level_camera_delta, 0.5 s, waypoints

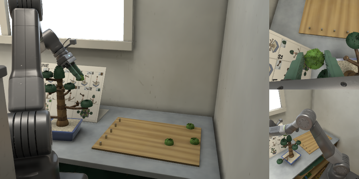R -260 303 1198, 62 78 -3, -5 0 -100, 39. Base. Camera 555, 1 29 96, 100 -2 0

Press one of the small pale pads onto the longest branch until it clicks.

R388511466500500500493 B500500500
